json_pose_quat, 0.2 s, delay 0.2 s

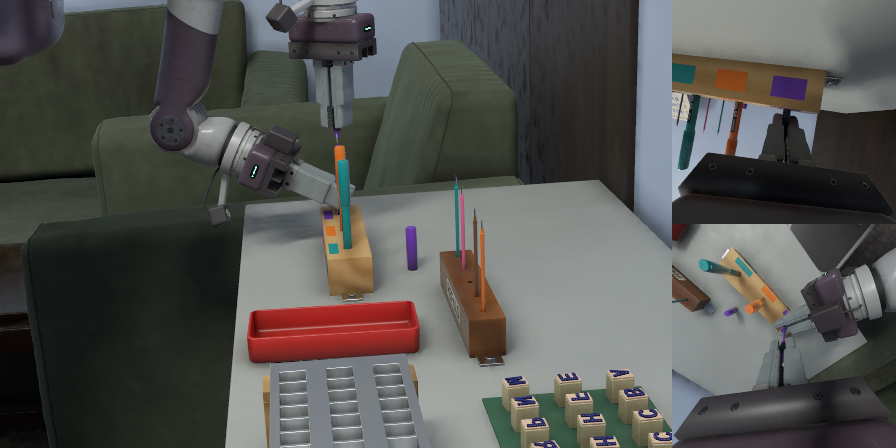R 460 25 169, 0 0 -100, -74 67 0, 8. L 460 23 68, 84 -34 -43, 38 93 0, 9. Base. Camera 165 -1286 466, 20 93 -31, 97 -23 -6
{"right": {"position": [0.460, 0.025, 0.169], "rotation": [0.001, 0.404, -0.915, 0.000], "gripper": 0.008}, "left": {"position": [0.460, 0.023, 0.068], "rotation": [0.524, 0.163, 0.830, -0.102], "gripper": 0.009}, "base": [0.000, 0.000, 0.000]}

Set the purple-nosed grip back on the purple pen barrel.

{"right": {"position": [0.460, 0.025, 0.156], "gripper": 0.000}, "left": {"position": [0.461, 0.023, 0.068], "gripper": 0.000}}
